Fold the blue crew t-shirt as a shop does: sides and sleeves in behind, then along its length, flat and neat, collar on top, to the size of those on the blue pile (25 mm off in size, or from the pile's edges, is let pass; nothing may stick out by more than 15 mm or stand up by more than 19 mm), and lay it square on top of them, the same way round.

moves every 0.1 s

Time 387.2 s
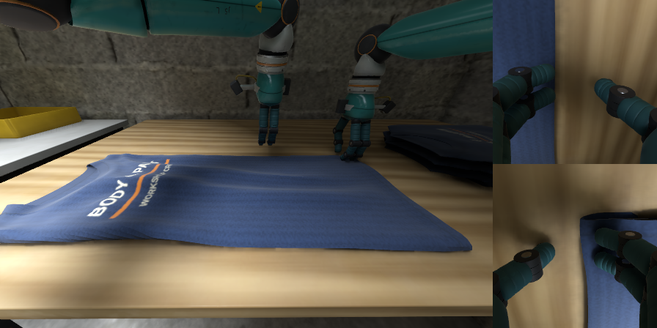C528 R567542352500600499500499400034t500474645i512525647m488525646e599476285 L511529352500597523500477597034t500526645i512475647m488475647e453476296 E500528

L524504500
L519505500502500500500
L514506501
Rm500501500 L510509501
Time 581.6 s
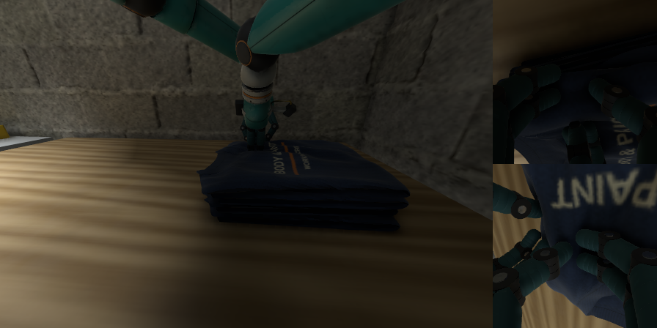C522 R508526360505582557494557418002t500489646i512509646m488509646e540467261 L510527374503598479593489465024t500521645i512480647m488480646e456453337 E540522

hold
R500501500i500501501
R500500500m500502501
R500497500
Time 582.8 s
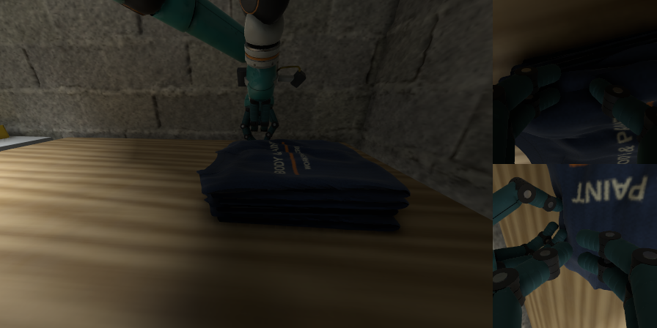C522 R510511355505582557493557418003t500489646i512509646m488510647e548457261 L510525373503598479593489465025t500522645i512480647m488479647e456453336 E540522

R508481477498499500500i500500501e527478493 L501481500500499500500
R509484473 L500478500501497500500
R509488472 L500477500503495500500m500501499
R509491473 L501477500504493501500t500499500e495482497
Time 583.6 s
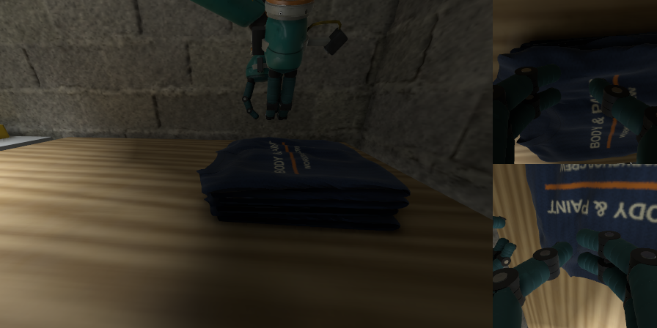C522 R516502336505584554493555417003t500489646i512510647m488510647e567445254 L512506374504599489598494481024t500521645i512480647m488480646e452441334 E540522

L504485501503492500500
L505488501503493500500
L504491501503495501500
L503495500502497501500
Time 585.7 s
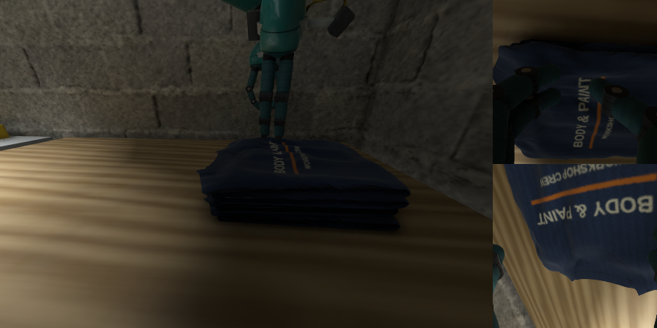C522 R516500330511588546474547416126t500428646i512574647m488574646e565442254 L514501374504600494600495492024t500521645i512480647m488480646e453437333 E540522

R500495491496511502500t500497499
R500495490496512502500 L500500499
R500495490495512502500 L499499498
R500495490495512502500e492493501 L498497498501500500500
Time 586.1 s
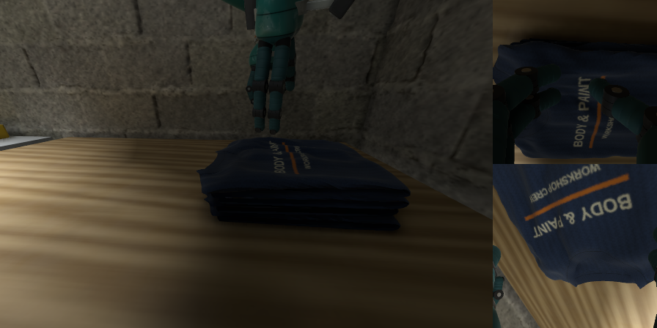C522 R516498326515591539460542419126t500425645i512574647m488574646e563440255 L514501374504600494600495492024t500521645i512480647m488480646e452437333 E540522

R499495490495513502500 L498496497
R500494491495513502500 L498496495501500500500
R500495491495513502500 L497496494
R500495491495514502500 L496494494501500500500
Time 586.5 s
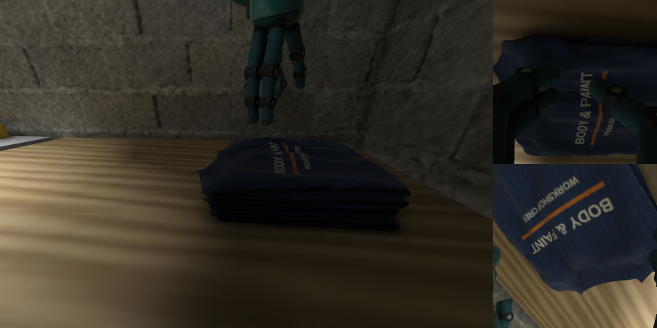C522 R516495321519594528441533427126t500425645i512574647m488574646e560438255 L513499372504600496600495492024t500521645i512480647m488480646e449435333 E540522

R500495492495514502500 L496493493
R500495492495514503500 L497493493501500500500
R500495493495514504500 L497494493501500500500
R501495494496515506500 L497494494501500499500
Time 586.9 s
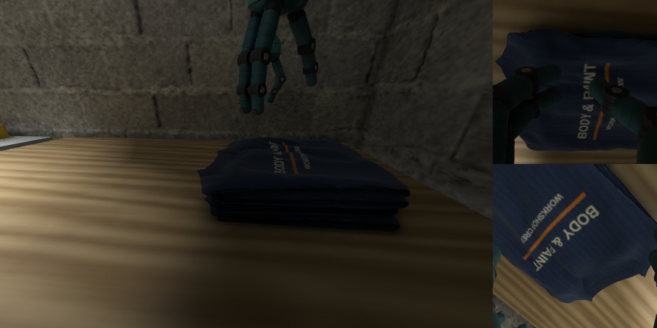C522 R515493317519597517425525439126t500425645i512574647m488574646e558438255 L511496369504600498600495492024t500521645i512480647m488480646e446433332 E540522

R501496493497516508500 L497494494501500499500
R501496494497517508500 L497495495501500500500
R501496494497516508500e506499498 L498496496
R501496494497516508500e508499497 L498497497
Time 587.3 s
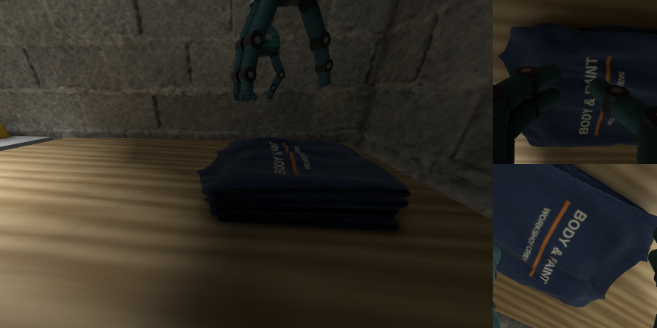C522 R515492315511599510411515456126t500425645i512574647m488574646e560438255 L510494367505600499599495491024t500521645i512480647m488480646e443432331 E540522

R502496495497515508500e508500498
R502498496497514507500
R501497496498514507500 L500499500
R501497496498513507500
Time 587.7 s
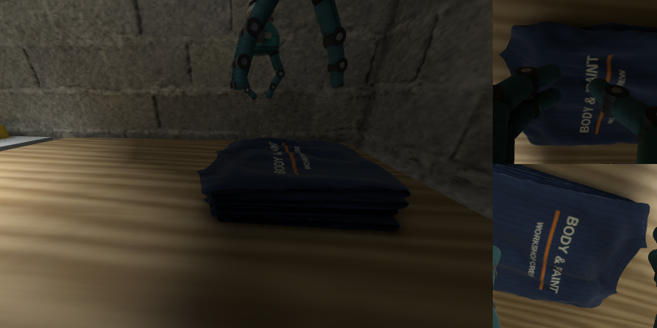C522 R516490312500600504402501479126t500425645i512574647m488574647e564439254 L510493366505600499600495491024t500521645i512480647m488480646e442432331 E540522

R501497496498512506500 L500500499501500500500
R501498497498511505500
R501498498498510505500
R501498498498509505500
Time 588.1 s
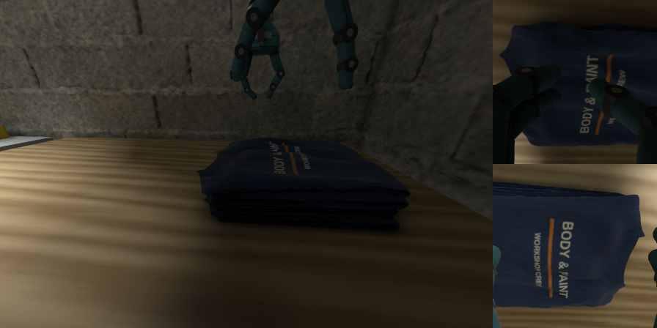C522 R516489311492600502400492496126t500425645i512574647m488574646e568440253 L510493366505600500600495491024t500521645i512480647m488480646e442431331 E540522

R501498498498508504500
R501499498499506503500
R500499499499505503500
hold
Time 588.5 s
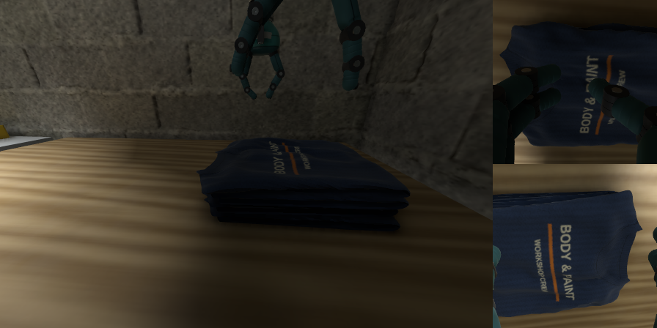C522 R516489310487599501401487507126t500425645i512574647m488574646e570441252 L510493366505600500600495491024t500521645i512480647m488480646e442431331 E540522

R500500500500502501500
hold
hold
hold
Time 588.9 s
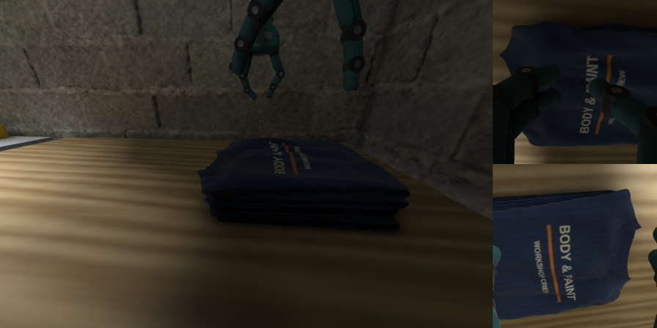C522 R516488310486599501401486508126t500425645i512574647m488574646e570441252 L510493366505600500600495491024t500521645i512480647m488480646e442431331 E540522

R504500500 L504500500
R508500499 L508500500
R514500499 L513500499
R518500499 L518500498
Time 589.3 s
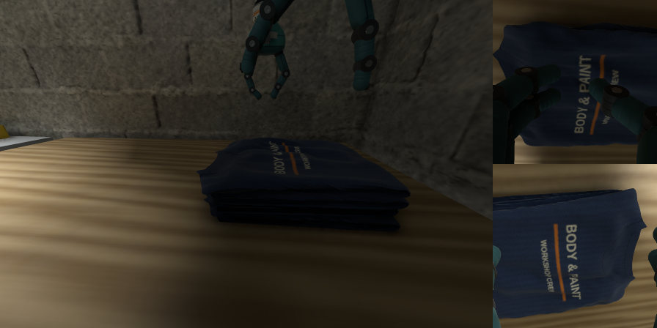C522 R520488310486599501401486508126t500425645i512574647m488574646e573442251 L514493366505600500600495491024t500521645i512480647m488480646e445432331 E540522

R522500498e513498493 L522500498
R523500498 L523500498
R522500499 L522500498
R519501499 L520501498
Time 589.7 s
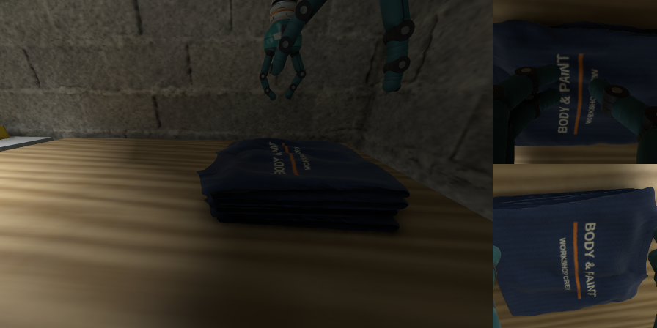C522 R530489309486599501401486508126t500425645i512574647m488574647e579442247 L523494365505600500600495491024t500521645i512480647m488480646e454432331 E540522

R515500499 L515500499
R510500499 L509500500
R504500499 L504500500
R501500500 L501500500
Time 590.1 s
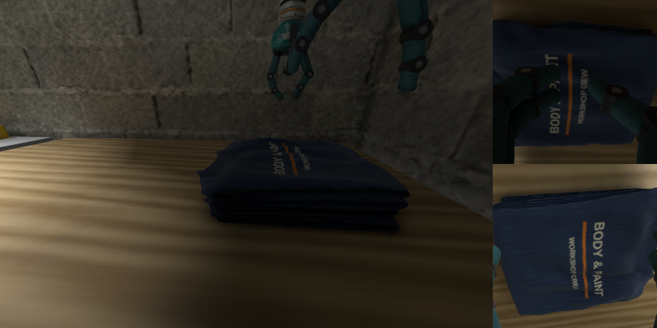C522 R534489308486599501401486508126t500425645i512574647m488574646e581442246 L527494365505600500600495491024t500521645i512480647m488480646e458433331 E540522

hold
hold
L497501500499501500500
L493502501
L486505502498503500500
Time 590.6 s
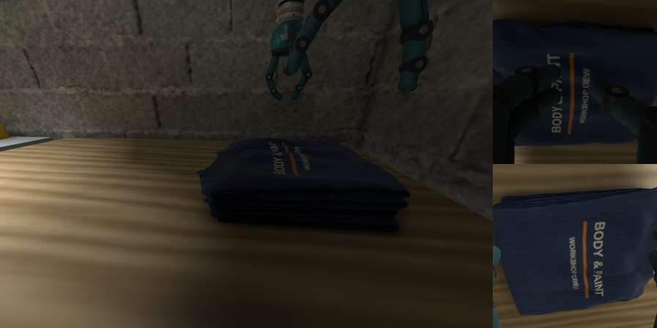C522 R534489309486599501401486508126t500425645i512574647m488574646e581442246 L526494365505600499599495491024t500521645i512480647m488480646e457433331 E540522

L481507503497505500500e486502503
L478512503495506500500e485504503
L477516504495507499500e485507504
L478522504494508499500
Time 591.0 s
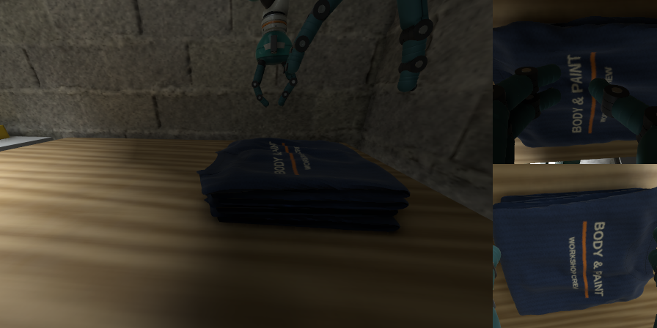C522 R534489309486599501401486508126t500425645i512574647m488574646e582443246 L518498366505600493598494484024t500521645i512480647m488480646e451435332 E540522

R500499500 L480525503494509500500
L483528502494509500500
L487530502495508500500
L492531502495507500500
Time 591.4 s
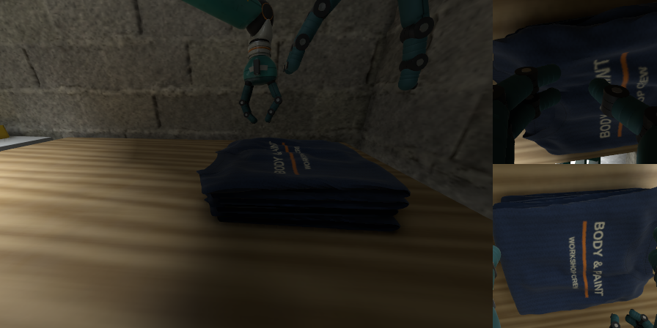C522 R534488309486599501401486508126t500425645i512574647m488574646e582442246 L509511367504598483595491470024t500521645i512480647m488480646e448441335 E540522

L496530501496506500500
L499529500498504500500
L499527500
L500521500
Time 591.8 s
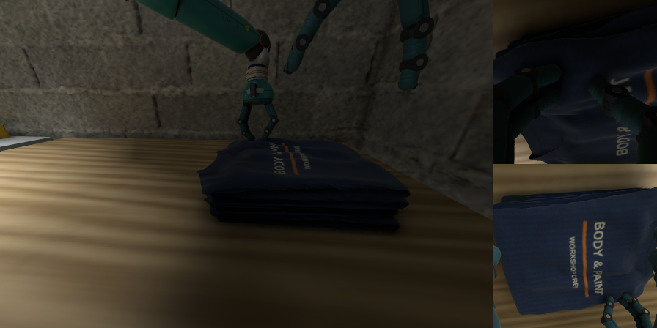C522 R534488309486599501401486508126t500425645i512574647m488574646e581442246 L508522367503598479593490465024t500521645i512480647m488480646e450448336 E540522

L500514500
L500507500
Lt500501500m500499501
L500501500m500498501
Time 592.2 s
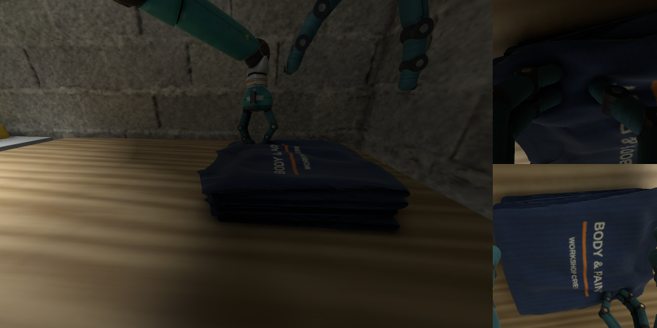C522 R534488309486599501401486508126t500425645i512574647m488574647e582442246 L508526368503598479593490465023t500521645i512481646m488481646e450450336 E540522

L500497500i500498500
L500491500
L501486500i500498501m500498501e500491498
L506483501e505491498
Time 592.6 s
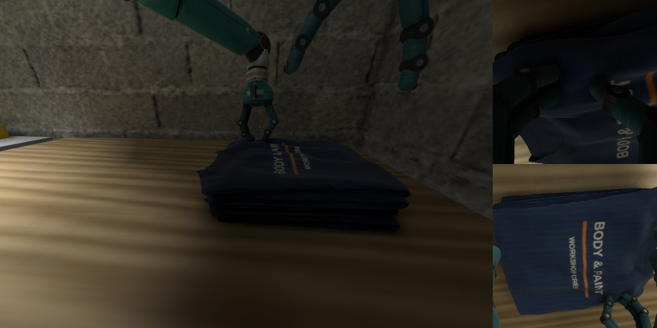C522 R534488309486599501401486508126t500425645i512574647m488574646e581442246 L508523367503598479593490465025t500521645i512479646m488480647e450448336 E540522

L510485501i500500501e510494499
L512498502i500501500m500501500
L512509503
L508516501
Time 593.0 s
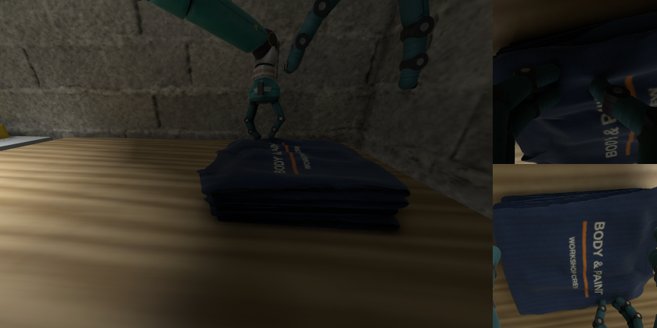C522 R534488309486599501401486508126t500425645i512574647m488574647e581442246 L514522368503598479593490465025t500522645i512479647m488480647e455448336 E540522

L503516500
L500512500
L499509500
hold
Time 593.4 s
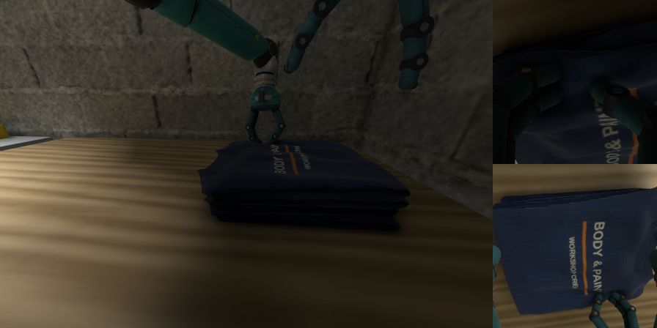C522 R534488309486599501401486508126t500425645i512574647m488574646e582442246 L514526368503598479593490465024t500521645i512480647m488481647e456450336 E540522

L500503500m500499500
L500497500
L501491500m500498500
L503486500501500499500t500499500
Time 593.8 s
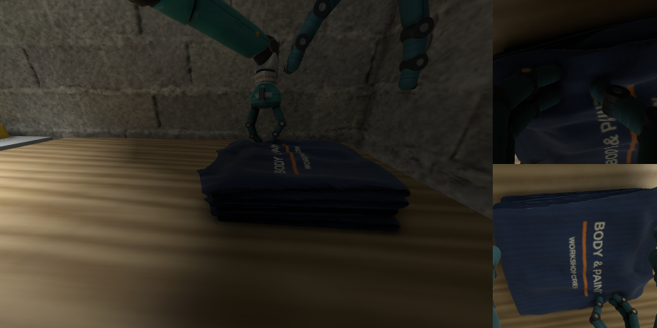C522 R534488309486599501401486508126t500425645i512574647m488574646e582442246 L514524368503598479593490465024t500521645i512480647m488480647e456450336 E540522

L507483500502500499500
L516485500504500500500t500499500
L524491500507499500500t500501500
L528498500508499499500t500501500m500501500
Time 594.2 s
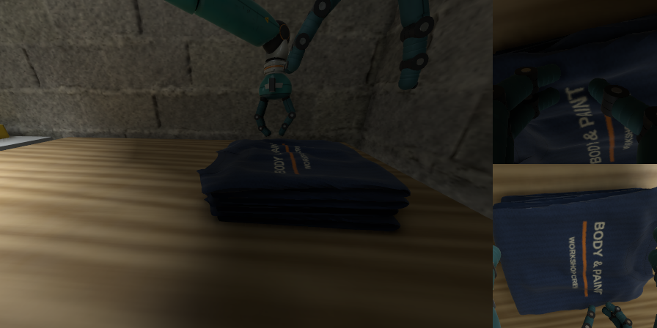C522 R534488309486599501401486508126t500425645i512574647m488574646e581442246 L522519369504599487593492465024t500521645i512480647m488479647e459447335 E540522

L527505500508500499500
L519513500506500500500
L511517500
R499501499 L504517500501500500500
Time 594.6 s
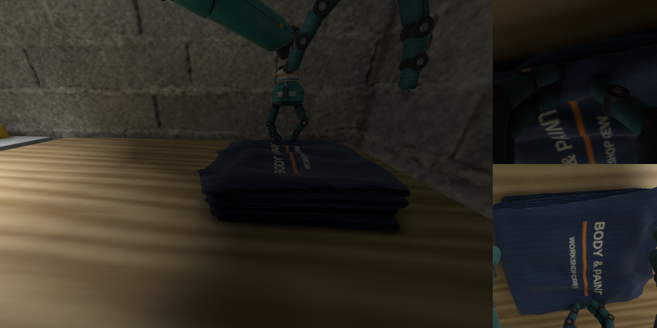C522 R534488309486599501401486508126t500425645i512574647m488574646e581442246 L529523369504600494593494465024t500522645i512480647m488480647e465448334 E540522

R497501498 L501514500501500499500
R494501497500500499500 L500508500
R492502496500500498500 L500502500
R489503494500500497500 L500498500
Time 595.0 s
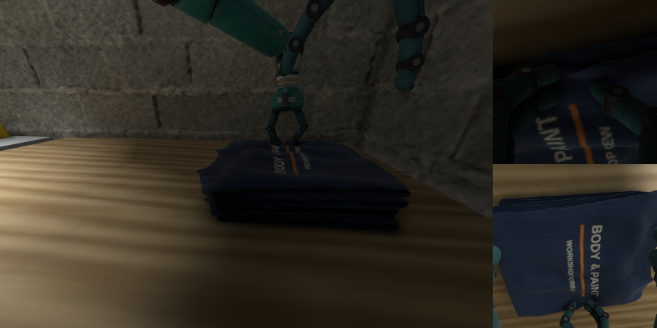C522 R531489307488599501401488508126t500425645i512574647m488574646e581442246 L529527369505600494593494465024t500522645i512480647m488480646e465450335 E540522

R488504493500500497500 L500495500m500499500
R486505492500500497500e495495501 L501489500
R485506492500500497500 L502485500
R483507491500500496500 L506483500
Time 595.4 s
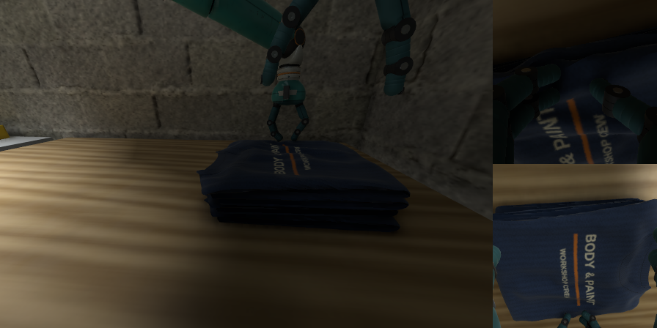C522 R526491304492600502401492508126t500425645i512574647m488574646e578441247 L530523369505600494593493465025t500522645i512480647m488480647e465448334 E540522

R483510491500500496500 L510487500
R483510491501500496500 L513497500
R483511491501500496500 L512510500
R483512492500500495500 L507516500
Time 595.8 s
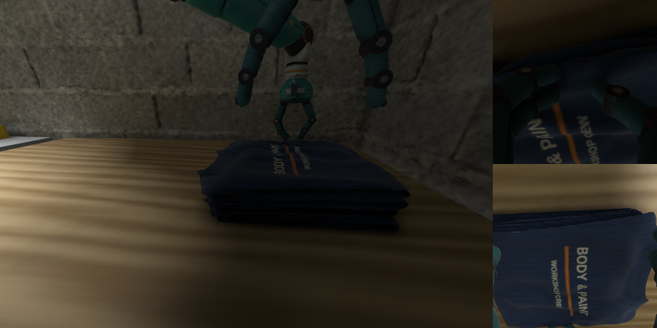C522 R517496300500600502400499509126t500425645i512574647m488574646e574441249 L535522369505600494593494465025t500522645i512480647m488479647e470449333 E540522

R483513493500500495500 L502516500
R483514493501500495500 L500513500
R485514493501500495500 L500509500
R487515494500500495500e485499506 L500504500
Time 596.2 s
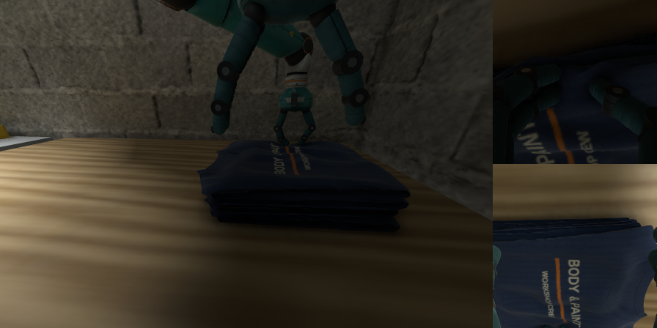C522 R511502297508600503401507509126t500425645i512574647m488574646e568441253 L535527369505600494593494465025t500522645i512480647m488480646e471452333 E540522

R488517496500499495500 Le502498500
R489517497500500495500 L500496500
R491516498501500495500 L501490500m500501500
R493516499501500495500 L500482500
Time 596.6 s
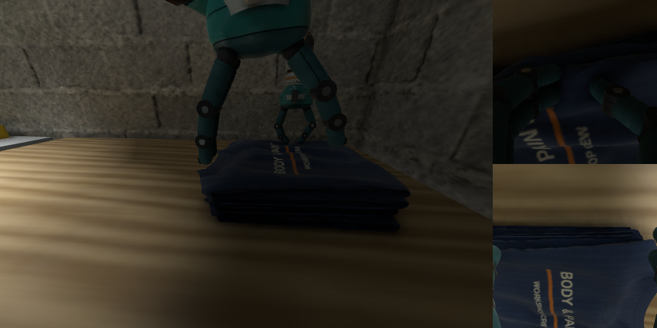C522 R506510296516599504402515508126t500425645i512574647m488574647e561442255 L535524369505600494593494465025t500522645i512480647m488480646e472450333 E540522

R493516499500500496500 L500474500
R494516500500500496500 L499470500500496500500m500500501
R496517501500500497500 L498470500501492501500
R497517501500500497500 L496470500501491500500
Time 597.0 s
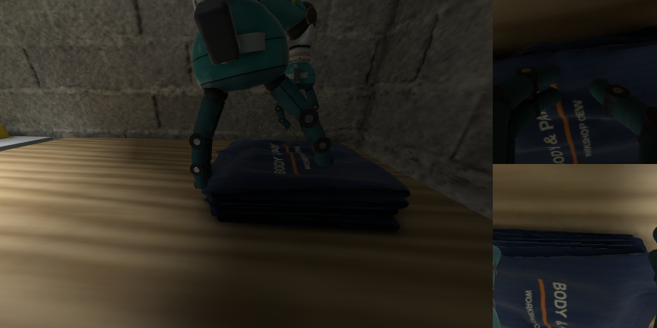C522 R504517296521598503403521508126t500425645i512574647m488574646e556445258 L535511369505600496596494472024t500522645i512480647m488480647e470444332 E540522

R497516501500500497500 L493470499501491500500
R497514502500500497500 L491472499501490500500m500500499
R498513503 L489476499501491501500
R499512502500500498500 L489481499501492501500
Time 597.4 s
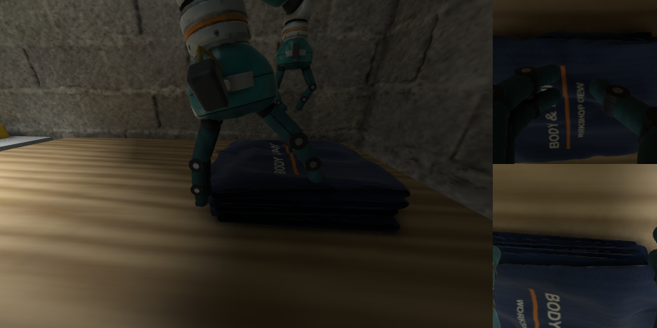C522 R503523297525597503403524508126t500425645i512574647m488574647e552449259 L530500368505600498599495485024t500522645i512480647m488480646e465437332 E540522

R499509502 L490485499501493500500
R499506501 L492490499501495500500e491490498
R500504500 L495494500500497500500
L498498500
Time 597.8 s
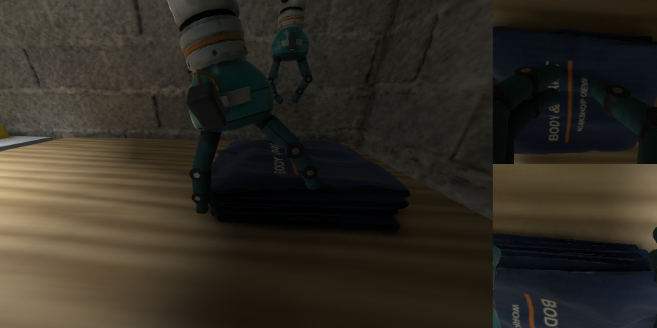C522 R503525297526597503404525509126t500425645i512574647m488574646e551450260 L528496368505600499599495491024t500522645i512480647m488480646e461433331 E540522

hold
R500500501
hold
hold
R500500501
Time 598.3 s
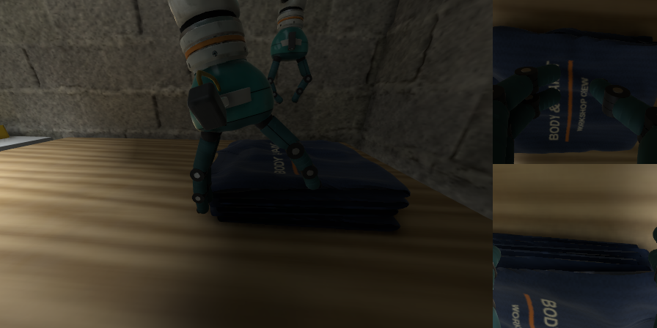C522 R503525298526597503404525509126t500425645i512574647m488574646e551450260 L527496368505600499600495491024t500522645i512480647m488480646e461433331 E540522

R500500502
R500500504
R500500506
R501500507
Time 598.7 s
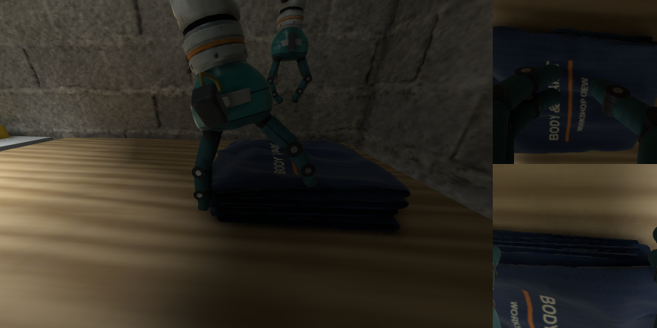C522 R503525300526597503404525509126t500425645i512574647m488574646e550451260 L527496368505600499600495491024t500522645i512480647m488480646e461433331 E540522

R501500508
R501500509e494498501
R500500509500500499500
R500500509
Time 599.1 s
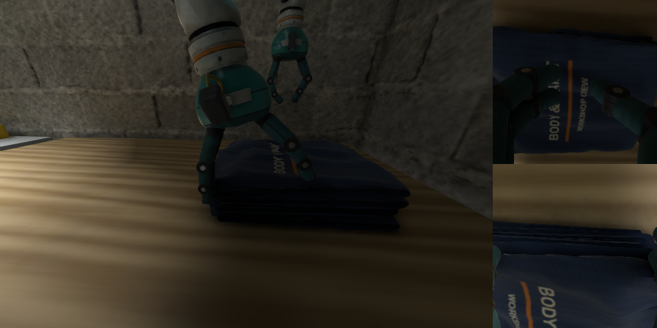C522 R504525303526596503404526508126t500425645i512574647m488574646e548451260 L527496368505600499600495491024t500522645i512480647m488480646e461433331 E540522

R500500508
R501500507
R500500506
R500501505
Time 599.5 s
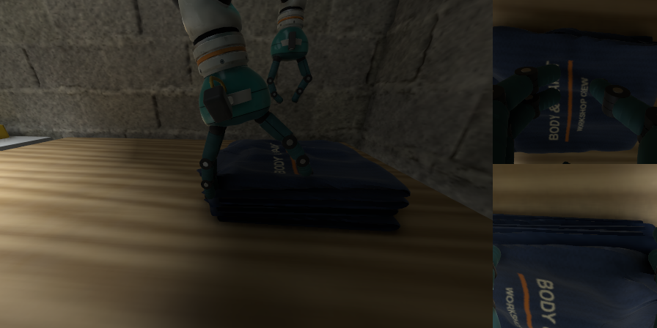C522 R504525306526596503404526509126t500425645i512574647m488574646e546451260 L527496368505600499600495491024t500522645i512480647m488480646e461433331 E540522

R500501503
hold
hold
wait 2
R500499498
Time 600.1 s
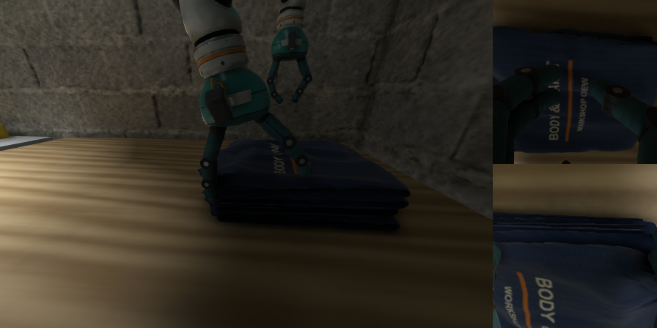C522 R504525307526596503404526508126t500425645i512574647m488574646e546452261 L527496368505600499600495491024t500522645i512480647m488480646e461433331 E540522

R500498494
R499496491
R499494488
R500490488500500502500
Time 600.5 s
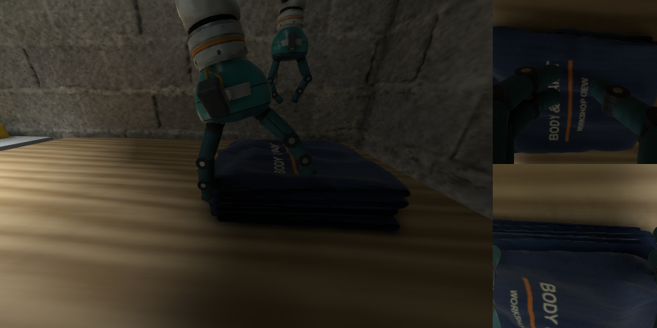C522 R504523303526596503404526508126t500425645i512574647m488574646e548450260 L527496368505600499600495491024t500522645i512480647m488480646e461433331 E540522

R500486490500500504500
R500482494500500504500
R500480497500500504500
R500480500499500505500
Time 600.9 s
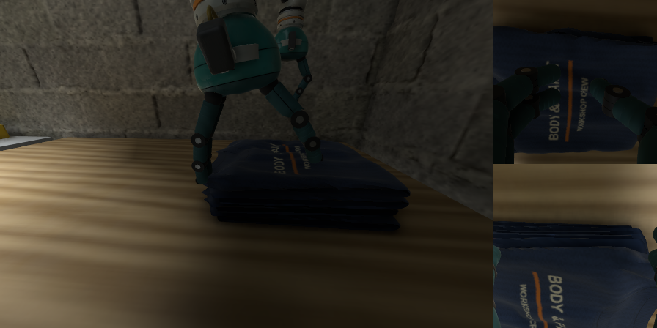C522 R503517300521598504402520509126t500425645i512574647m488574646e553446259 L527496368505600499600495491024t500522645i512480647m488480646e461433331 E540522

R499480502498500506500
R499480505499500506500
R499481507499500506500e504492497
R499482510499500506500
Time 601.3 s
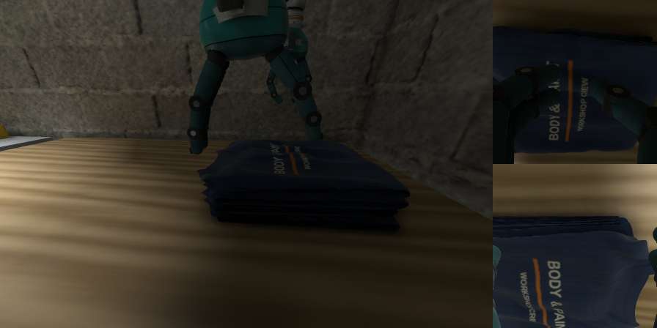C522 R503507303511599502401510508126t500425645i512574647m488574646e556444257 L527496368505600499600495491024t500522645i512480647m488480646e461434331 E540522

R498484512499500506500
R498487513499500505500
R498487514499500504500
R498488513499500504500 L500499500
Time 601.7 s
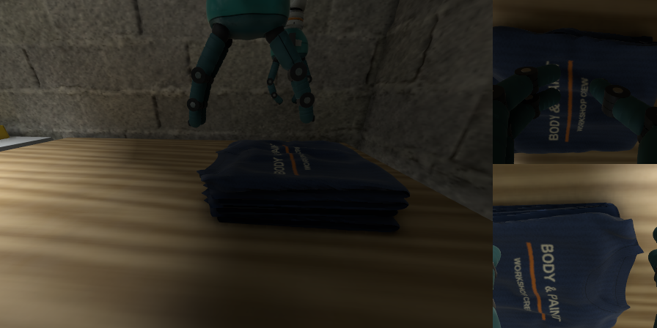C522 R502501308503600500400503508126t500425645i512574647m488574646e555443257 L527497368505600499600495491024t500522645i512480647m488480646e461434331 E540522

R498491512500500503500
R498494509500500502500
R499496506
R500498503500501501500
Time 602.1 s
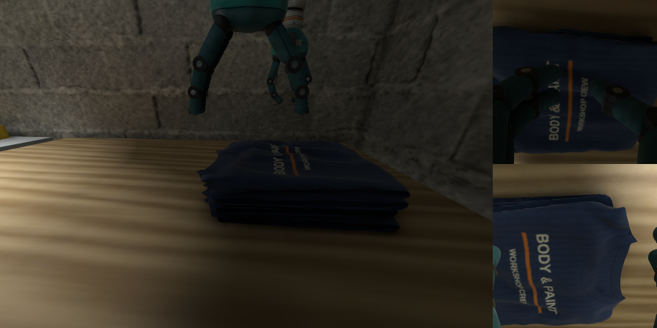C522 R501499312500600500400500508126t500425645i512574647m488574646e553443258 L527496368505600499600495491024t500522645i512480647m488480646e461434331 E540522

hold
R500500500500500500500
hold
Lt500504500i500495500m500495500
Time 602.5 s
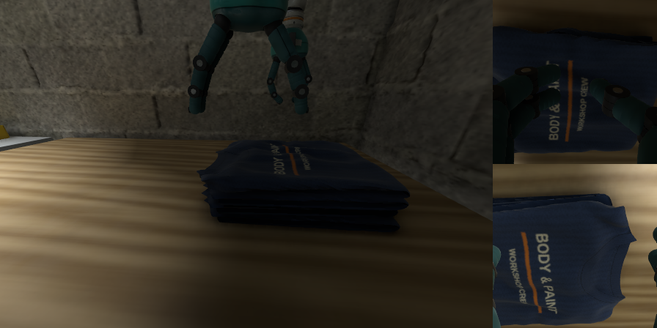C522 R501499312500600500400500508126t500425645i512574647m488574646e553443258 L527496368505600499600495491025t500522645i512480647m488480646e461434331 E540522

Lt500513500i500487500m500487500
R501500500 Lt500520500i500479499m500479500
R502499500 L499499500t500525500i500474500m500474500
R503498500500500501500 L499498500t500526500i500472500m500472500
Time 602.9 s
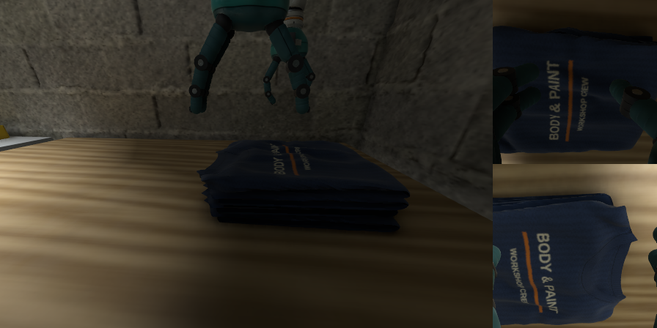C522 R502498312500600500400500508126t500425645i512574647m488574646e553443258 L527496368505600499600495491069t500544646i512457647m488458647e461434331 E540522

R503498500 L499497501t500529500i500476500m500473500
R504498500500500501500 L499497501t500526500i500474499m500474500
R504497499500500501500 L499497500t500517500
R504496499500500501500 L499497500t500507500i500488499m500490499
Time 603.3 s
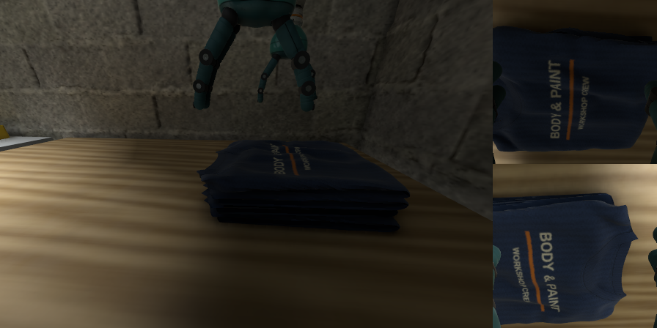C522 R503497311498600500400498508126t500425645i512574647m488574646e555443257 L527495368505600499600495491126t500572646i512429647m488428647e460433331 E540522

R505496499500500501500 L498496501t500505499
R506496500500500501500 L498496501t500503499
R506495500500500502500 L498496501m500499500
R506495499 L498496501
